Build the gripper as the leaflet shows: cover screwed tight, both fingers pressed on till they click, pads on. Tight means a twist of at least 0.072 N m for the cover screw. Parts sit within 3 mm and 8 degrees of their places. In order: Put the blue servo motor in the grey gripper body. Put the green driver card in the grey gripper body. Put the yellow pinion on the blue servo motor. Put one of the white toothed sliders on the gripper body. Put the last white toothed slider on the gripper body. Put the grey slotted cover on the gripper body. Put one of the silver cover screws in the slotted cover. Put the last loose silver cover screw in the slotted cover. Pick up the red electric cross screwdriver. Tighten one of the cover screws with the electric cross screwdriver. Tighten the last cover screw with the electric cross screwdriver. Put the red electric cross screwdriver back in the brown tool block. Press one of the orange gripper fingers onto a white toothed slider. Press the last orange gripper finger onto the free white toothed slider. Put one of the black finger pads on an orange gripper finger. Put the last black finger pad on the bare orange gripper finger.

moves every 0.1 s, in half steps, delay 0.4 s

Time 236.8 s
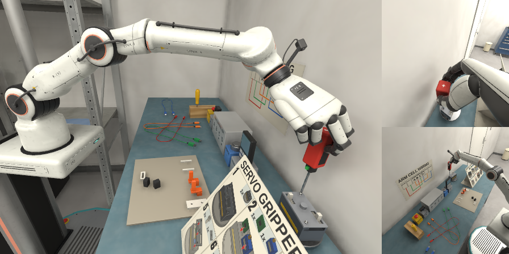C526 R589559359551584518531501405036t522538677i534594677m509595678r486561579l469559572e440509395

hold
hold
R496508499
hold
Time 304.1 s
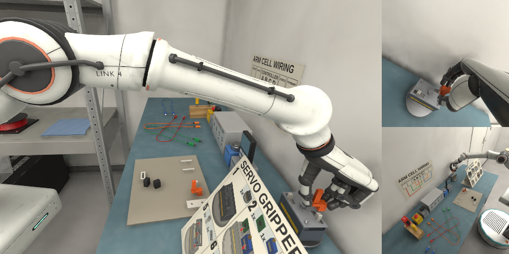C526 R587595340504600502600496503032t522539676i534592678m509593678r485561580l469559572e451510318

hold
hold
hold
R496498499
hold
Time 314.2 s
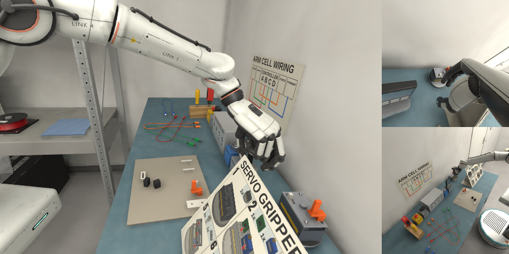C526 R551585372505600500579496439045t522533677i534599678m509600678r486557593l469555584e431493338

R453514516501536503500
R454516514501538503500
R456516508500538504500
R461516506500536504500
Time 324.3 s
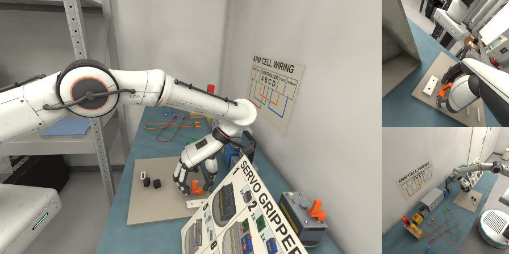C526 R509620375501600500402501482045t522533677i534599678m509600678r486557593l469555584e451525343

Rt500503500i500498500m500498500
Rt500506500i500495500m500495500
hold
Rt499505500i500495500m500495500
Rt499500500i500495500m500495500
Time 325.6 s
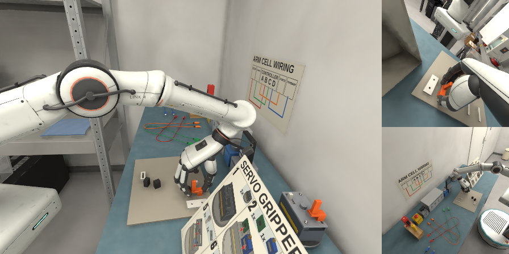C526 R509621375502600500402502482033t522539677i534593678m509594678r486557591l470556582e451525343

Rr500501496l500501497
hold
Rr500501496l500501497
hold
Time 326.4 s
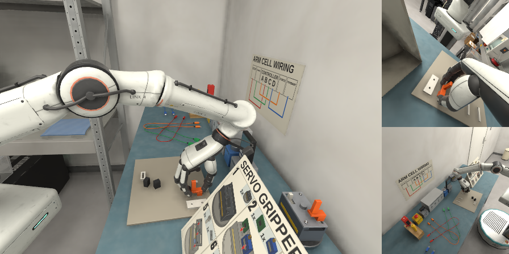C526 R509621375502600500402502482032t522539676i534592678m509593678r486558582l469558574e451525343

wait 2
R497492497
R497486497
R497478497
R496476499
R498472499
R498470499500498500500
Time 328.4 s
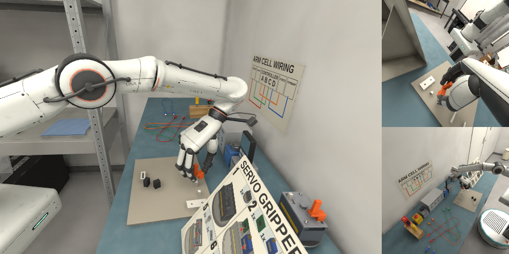C526 R510605379501600501416502445032t522540676i534593678m509593678r486560580l469560573e447523349

R516478502498466499500
R519480501498466499500i497488497r500501499
R520480499499466497500
R522482500499464497500
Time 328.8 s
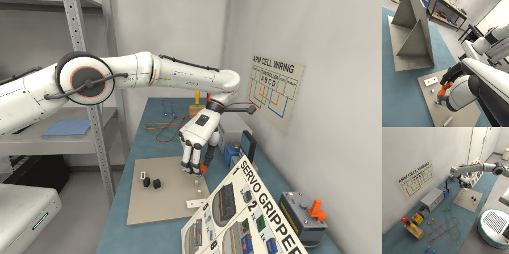C526 R513601381501600501435501424032t522540676i534593678m509593678r486560580l469560573e444522352

R524480499499464497500
R525482497500464500500
R528484494500464500500
R531484493499464497500
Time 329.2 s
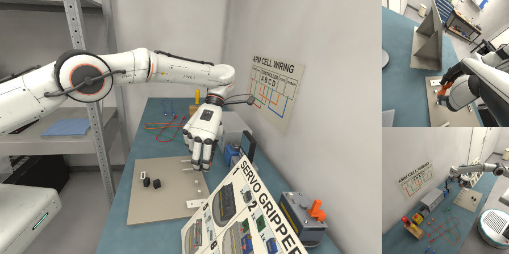C526 R518597382500600501457501410032t522539676i533593678m509593678r486561579l469560573e443520354

R529484492499464497500
R529486492501464498500
R533486492501464496500
R534488490500466496500
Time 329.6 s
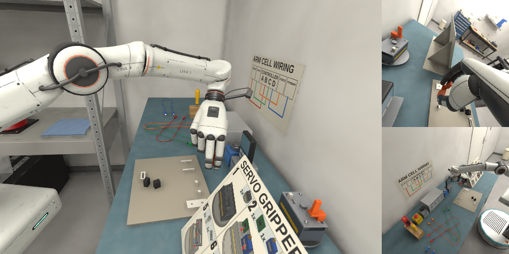C526 R525593381499600501488501401032t522539676i533593678m509593678r486561579l469560572e440516354

R535490488499466497500
R537490487501464498500
R538492485501464498500
R538490485501464496500
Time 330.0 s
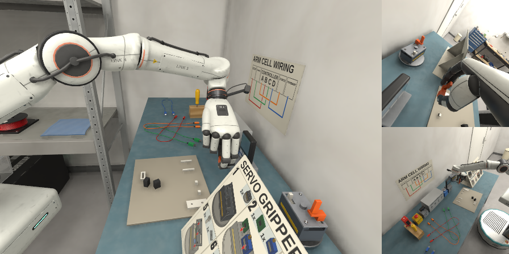C526 R531591380500600501513501401032t522539676i533593678m509593678r486561579l469560572e439511352

R539492483501464496500
R541494482501466496500
R541496482501466498500
R545496479501464498500
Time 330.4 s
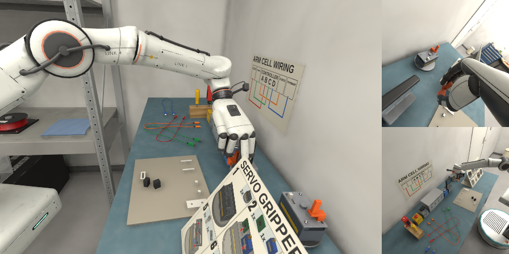C526 R539590378499600500539500408032t522539676i533593678m509593678r486561579l469560572e438507349

R546498477501464496500
R546500475501466496500
R547502473501464496500
R547504473501464496500
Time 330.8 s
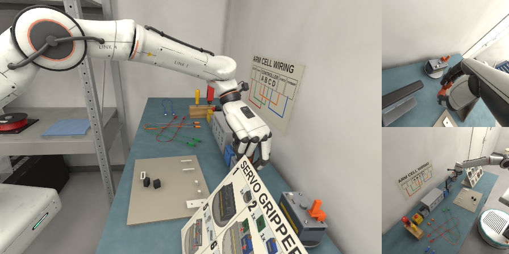C526 R549589374499600500563500422032t522539676i533593678m509593678r486561579l469560572e437503344

R550504472503464497500t501523494i498487496
R551506468503464497500
R549508468503466497500
R547510469503466497500
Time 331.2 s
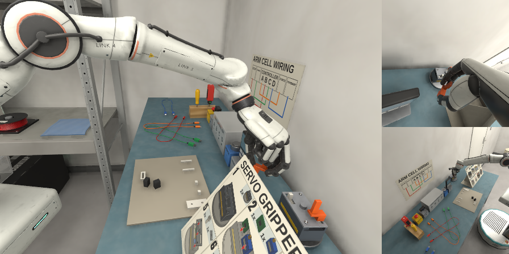C526 R559590370500600500582500442032t522539676i533593678m509593678r486561579l469560572e439502339

R541512471503464499500
R534510473503466499500
R528508477503470497500
R523506479504474495500
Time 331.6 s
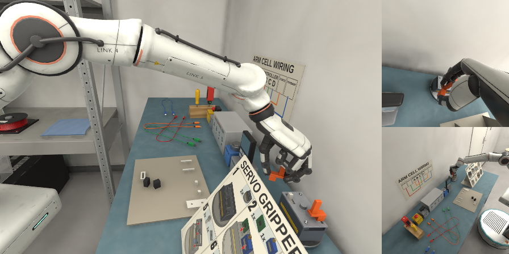C526 R571592364500600500594500467032t522539677i533592678m509593678r486561579l469560572e443504333

R517504485503482497500
R509500488503490499500
R502500494
hold
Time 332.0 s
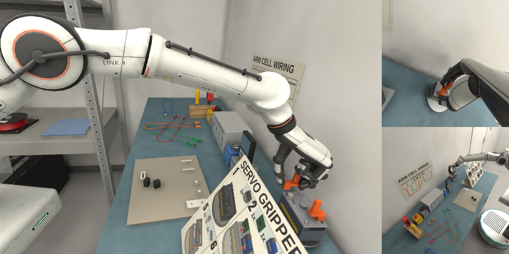C526 R579595358500600500600500496032t522539677i533592678m509593678r486561579l469560572e449509326

hold
R499498497501500498500
hold
hold
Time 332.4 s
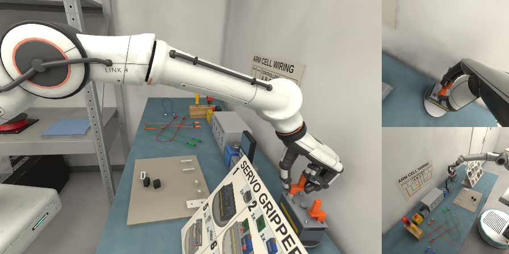C526 R582596357500600501600500503032t522539677i533592678m509593678r486561579l469560572e450510325

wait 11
R496496499
hold
hold
hold
hold
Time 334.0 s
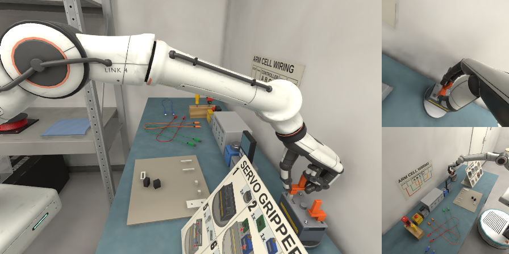C526 R582596357501600501600499502032t522539677i533592678m509593678r486561579l469560572e450509325

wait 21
Rt500523494i499488497
hold
hold
hold
hold
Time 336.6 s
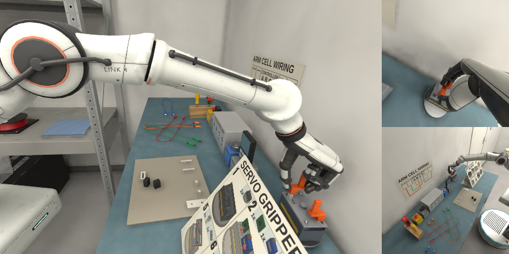C526 R582596357501600501600499502032t522539677i533592678m509593678r486561579l469560572e449509325

hold
hold
hold
Rt502524493
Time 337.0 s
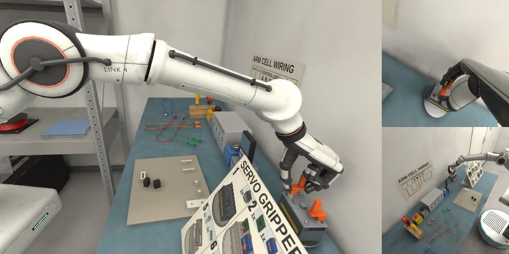C526 R582596357501600501600499502032t520539677i534592678m509593678r486561579l469560572e449509325

hold
hold
hold
hold
hold
Rt503523493i498488496
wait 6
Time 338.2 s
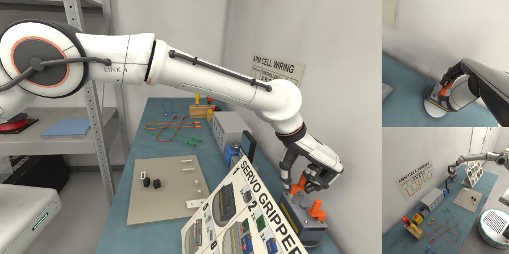C526 R582596357501600501600499502032t521539676i534592678m509593678r486561579l469560572e449509325

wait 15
Rt503523494m500488495
hold
hold
hold
hold
hold
hold
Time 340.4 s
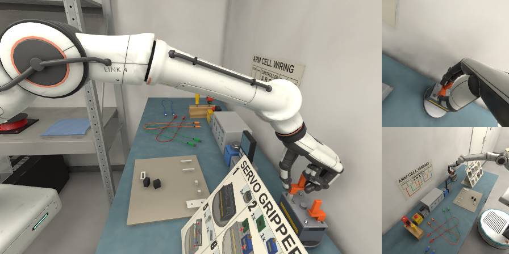C526 R582596357501600501600499502032t522539677i534592678m509593677r486561579l469560572e449509325

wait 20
R499500497502498501500
R499504497503496503500
R500504496
R499502497
R496502499
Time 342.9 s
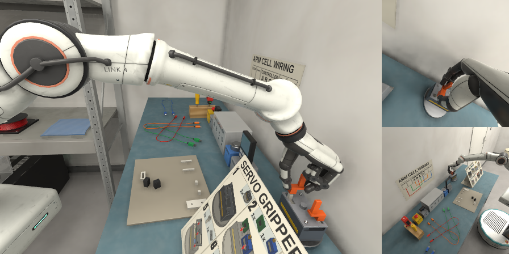C526 R582596357501600501600499502032t522539677i534592678m509593677r486561579l469560572e449509325

R496504499
R498506499
R498508499
R498512499t501524494m499490497
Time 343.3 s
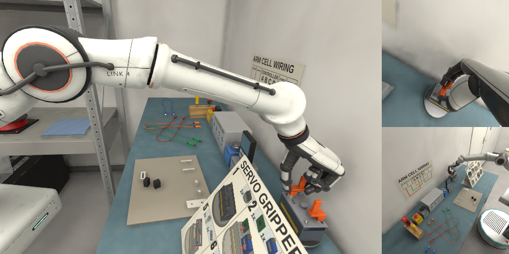C526 R582597356499600503600500504032t522539677i534592678m509593677r486561579l469560572e451511324

R498510499
R496510499
R497508497
R497506497
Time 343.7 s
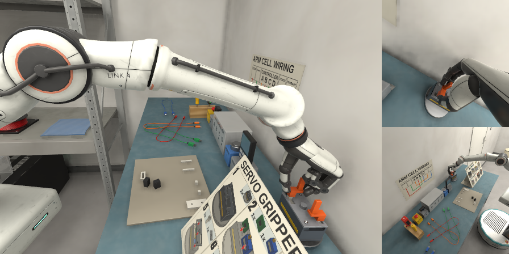C526 R582599357499600503600500504032t522539677i534592678m509593677r486561579l469560572e451511325

R499508497
hold
hold
R497506497
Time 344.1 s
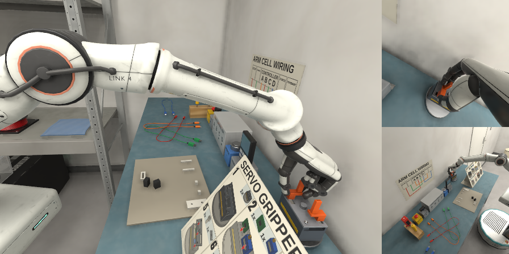C526 R582601357500600503600500504032t522539677i534592678m508593678r486561579l469560572e451512325

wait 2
R497502497
R497496497
R497494497
R497492497
hold
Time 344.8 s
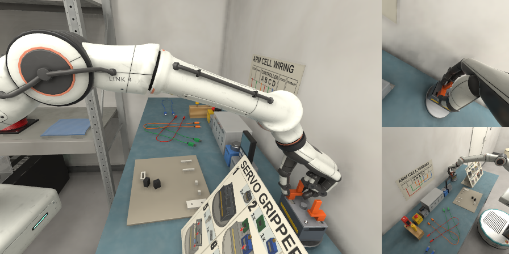C526 R582601357500600503600500504032t522539677i534592678m508593678r486561579l469560572e451512325

Rm500489496
R498494499
hold
hold
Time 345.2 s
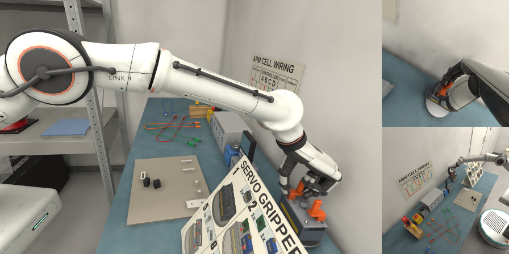C526 R582601356499600503600500504032t522539677i534592678m508593678r486561579l469560572e451512325

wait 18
Rt501513497i499493498m500494498
Rt500501500i500499500m500499500
Rt500499500i500501500m500501500
Rt500499500i500502500m500502500
Rt500499500i500502500m500502500
Rt500498500i500503500m500503500
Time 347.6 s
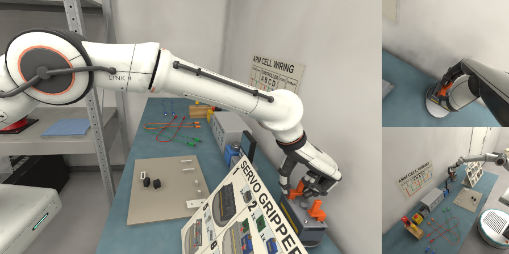C526 R582601357499600503600500504033t522538677i534592678m509593678r486561579l469560572e451512325

Rt500496499i500504500m500504500r500498503l500499502
Rt500498499m500503500r500497509l501497507
Rr500499507l500498505
Rt500501500r500499504l501498507
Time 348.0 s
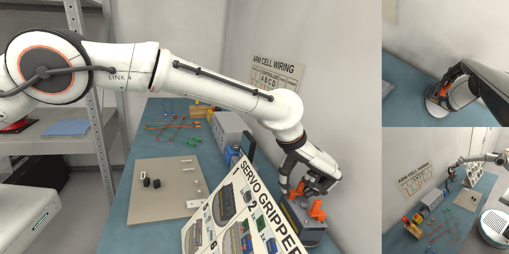C526 R582600357500600503600500504038t521536677i534594678m509595678r486561579l469560572e451512325

Rr500500503l500500504
Rl501500502
Rr500500503l501500502
Rr500500503l501500502
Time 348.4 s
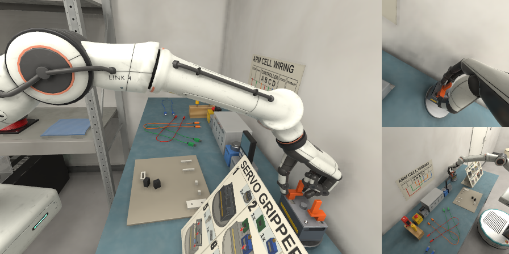C526 R582600357500600503600500504044t521533676i534598678m509599678r486558586l469557578e451512325

R496488499r500500503
R496466499r500500503l500499502
R497442497r500499502
R497422497
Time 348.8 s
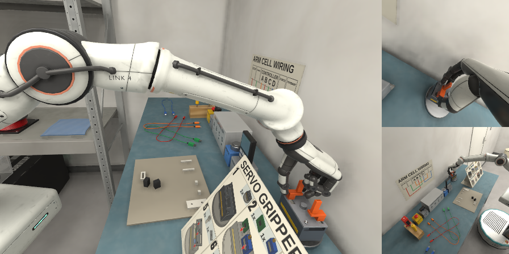C526 R582600357500600503600500504043t521534677i534598678m509599678r486558590l469557582e451512325

R482418502500498500500l501500500
R451434511500492500500
R422454517500486500500
R407476519500478500500
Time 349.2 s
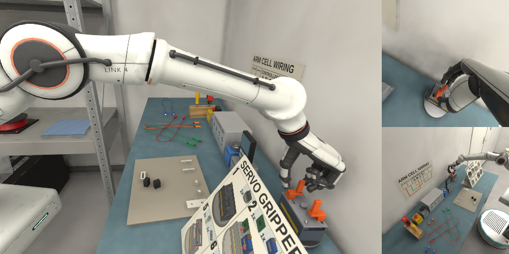C526 R582592357500600503600500504043t521534677i534598678m509599678r486557593l469556585e450510324

R399492521499470502500
R397500522499468502500
R399504523499468502500
R399508523501466503500
